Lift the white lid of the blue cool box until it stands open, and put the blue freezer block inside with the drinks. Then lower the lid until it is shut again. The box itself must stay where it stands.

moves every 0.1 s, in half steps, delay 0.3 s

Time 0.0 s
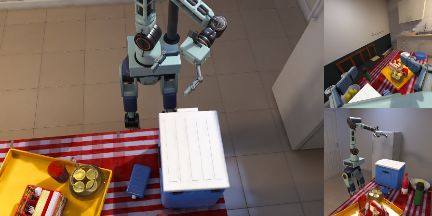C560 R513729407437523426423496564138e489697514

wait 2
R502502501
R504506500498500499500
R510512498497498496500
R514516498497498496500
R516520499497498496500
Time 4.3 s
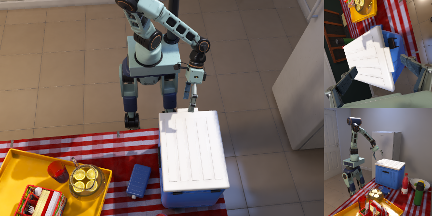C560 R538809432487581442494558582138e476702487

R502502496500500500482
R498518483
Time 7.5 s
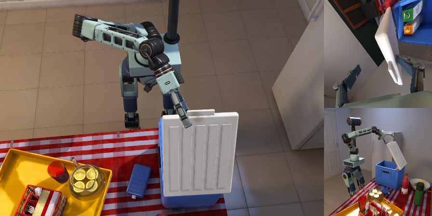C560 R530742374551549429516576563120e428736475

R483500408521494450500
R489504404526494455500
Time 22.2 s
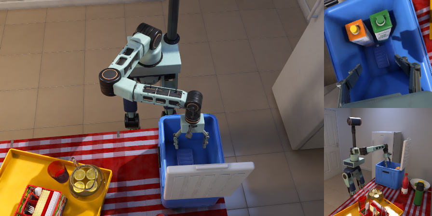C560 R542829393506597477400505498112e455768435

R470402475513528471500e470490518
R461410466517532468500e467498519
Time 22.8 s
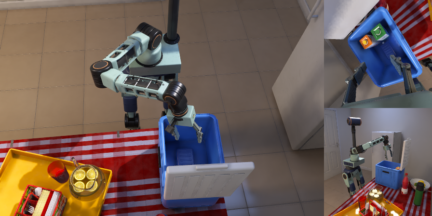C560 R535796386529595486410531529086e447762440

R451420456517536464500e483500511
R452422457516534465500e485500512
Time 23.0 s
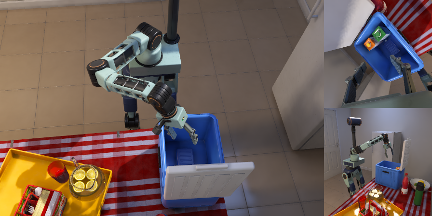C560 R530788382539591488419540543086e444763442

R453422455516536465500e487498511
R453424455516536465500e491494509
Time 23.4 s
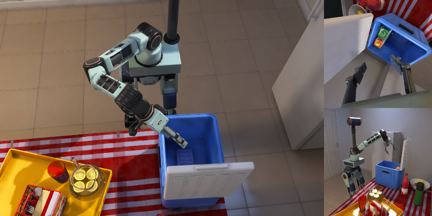C560 R519771372559580486446551567086e440763445

R452422457516534465500e492474519
R451422456514536464500
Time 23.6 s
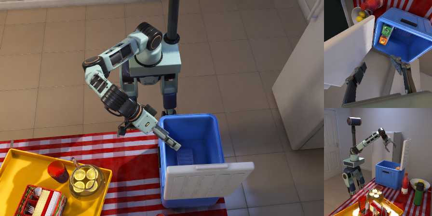C560 R514762367567572483463552577086e439762445

R451420456515538463500
R453420455517536464500
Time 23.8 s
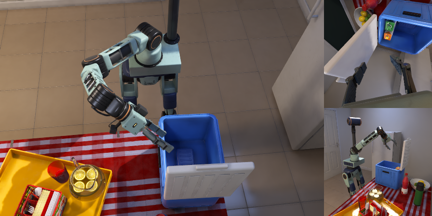C560 R509754363573565478480551584086e439760446

R460426452516534465500
R488446446515534467500
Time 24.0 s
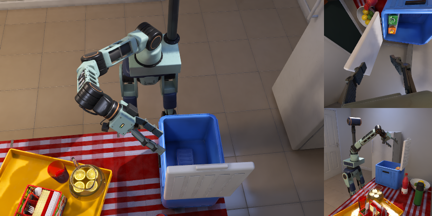C560 R503745358578556472499547588086e438757448

R522474441513530471500
R552502439509522478500
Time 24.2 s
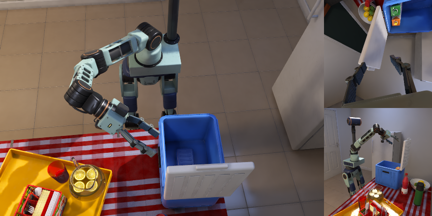C560 R498737353581547465517539590086e439755449

R569522446505514487500e514530478
R568530457501508494500
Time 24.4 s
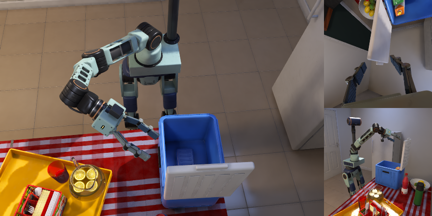C560 R498731347581540457531531590086e440753449

R559526465
R549520471
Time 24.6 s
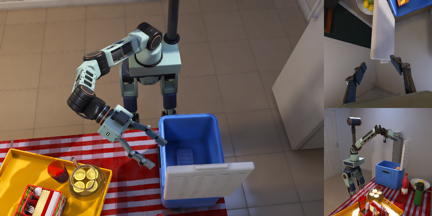C560 R504732340581536453540525588086e441755447

R537516477
R518510487
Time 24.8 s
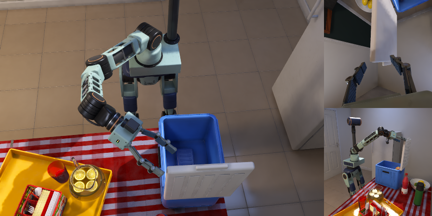C560 R511736336580535452542524587086e443758444

R506504497
hold
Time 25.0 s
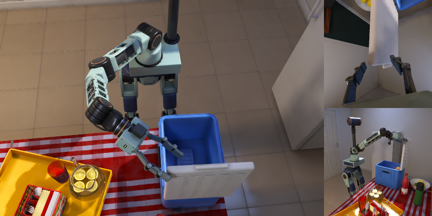C560 R516737333580535452542525587086e447758442

hold
hold
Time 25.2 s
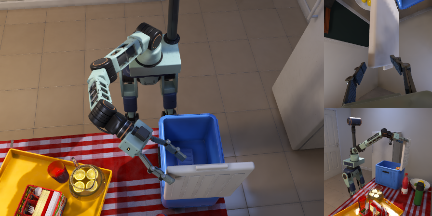C560 R518738332580535452542525587086e448758441

hold
hold
R499502502
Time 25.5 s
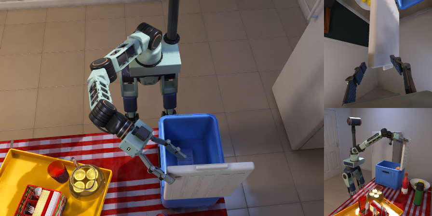C560 R518738332580535451542525587086e448759441

hold
R498500499
hold
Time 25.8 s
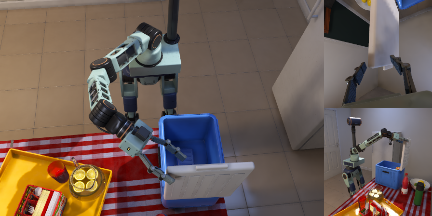C560 R518738332580535451542525587086e448759441

hold
R502496526492500507500
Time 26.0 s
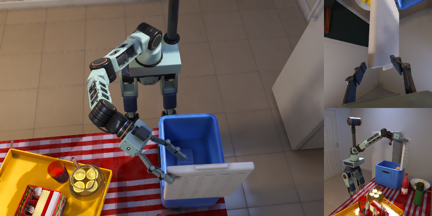C560 R517739333580535451542525587086e448759441

R503496554484500514500
R509498582475502523500e421500556
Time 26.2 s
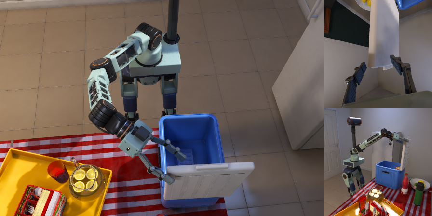C560 R517739332580535451542525587086e448759441

R522508593473502531500e427490566
R533518596472500537500e441470569
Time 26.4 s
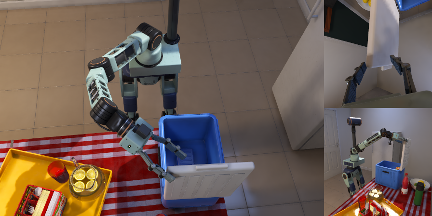C560 R518738336579536450541530586086e446759442

R536528595475500543500e458452571
R530534594478502547500e476436571
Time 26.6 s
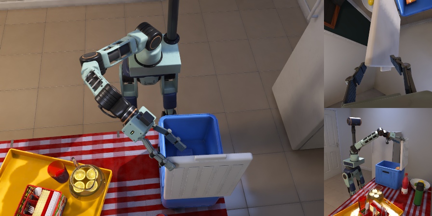C560 R518738345574537445540542582086e436759449

R526538593483504550500
R526538593488504548500
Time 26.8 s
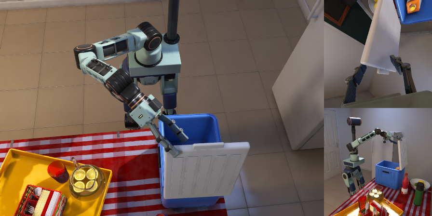C560 R522740355568541440533556576086e429756457

R526536593494506546500
R522532595498510546500e536412560
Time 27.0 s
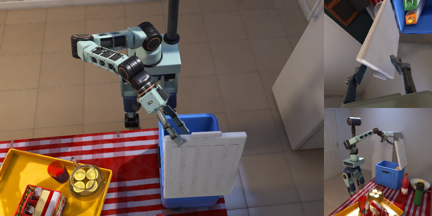C560 R525744366559547434523568570086e426749465

R521528597503512542503e548420550
R524542583508514536500e560426536
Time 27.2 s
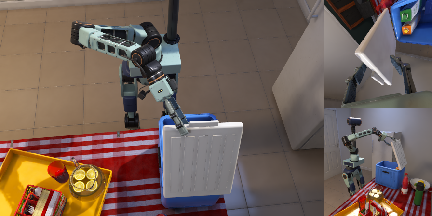C560 R527748376549553431513574566086e427739473

R528562571512518533514e577426525
R529572569514522530500e586432518
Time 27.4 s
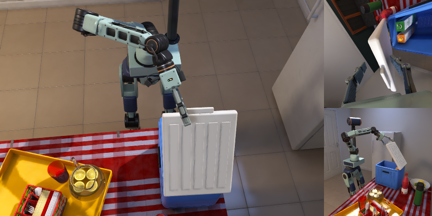C560 R530751386536560429503576565086e430729481

R524572571515522524517e583444514
R516576565517518520500
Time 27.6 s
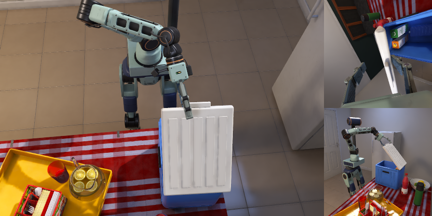C560 R532756395524566429497574567091e436722485

R508586554518516518515
R506594539517512516500
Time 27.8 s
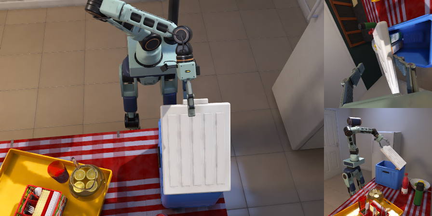C560 R535765402510571430495571571102e446714487

R503598533514508512500
R500598530511506508500
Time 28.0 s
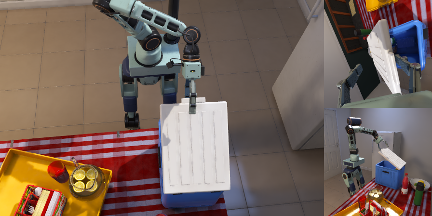C560 R536773409500575434495566575114e454709489

R499600529511504506500
R499598524
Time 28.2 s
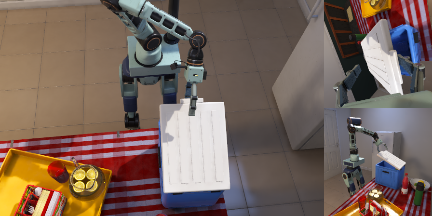C560 R536784413493578438495561579121e462705489

R499592520
R500576513502500501500
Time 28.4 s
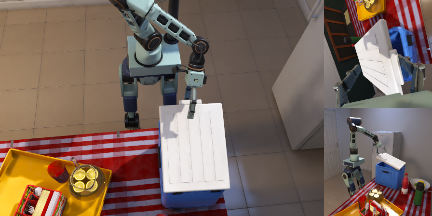C560 R536795417489580441495558581121e469703490

R501560507
R501544503500500500500
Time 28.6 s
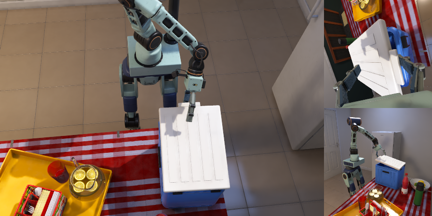C560 R536806419488581443495557582121e476701490

R499532502
R500526500
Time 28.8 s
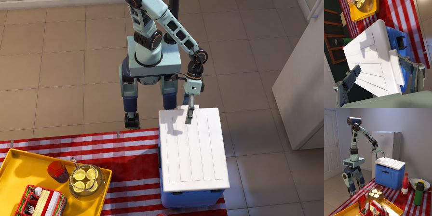C560 R536814421487581443495557582121e483701490

R500520500
R500512500
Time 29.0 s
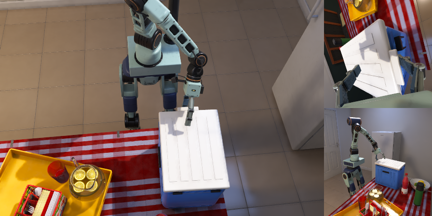C560 R536819421488581442495557582121e485702486

R500504500500500500500
hold
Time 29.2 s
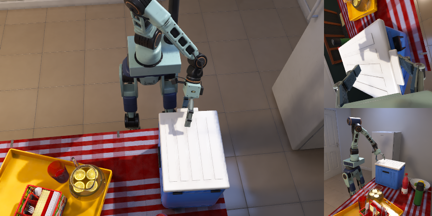C560 R536821421488581442495558582121e485703483

hold
R503474520
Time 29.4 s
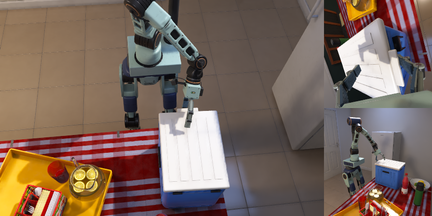C560 R536822421488581443495557582120e485703481

R507448538500500500518e503472585
R509440543e482482565
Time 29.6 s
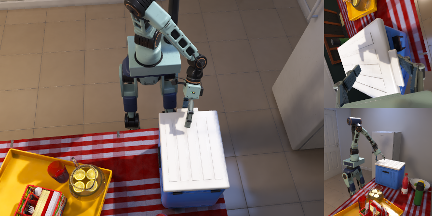C560 R536822421488581442495558582120e485703481

R507444535502500501500e447502511
R506440528e430514479
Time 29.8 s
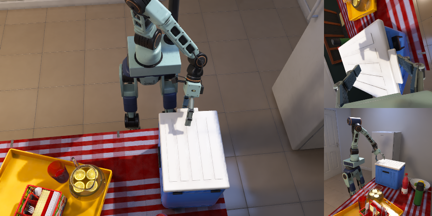C560 R537818424488581442495558582120e486702485

R507424531e425522467
R507408535e433524469
